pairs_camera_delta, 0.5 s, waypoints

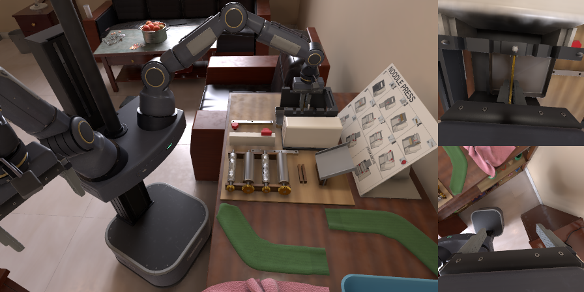R -291 118 469, 6 72 69, -52 62 -59, 110. L 352 -168 1136, 6 72 69, -99 -3 11, 9. Base. Camera 786, -6 -72 -69

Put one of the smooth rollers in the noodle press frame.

R: position x=+0 y=+0 z=+0 | L: position x=-1 y=-14 z=-16 rotation rx=+0.2 ry=+0.0 rz=-0.6 grip=+7 | base forward=+0 left=+0 turn_left=-0.1
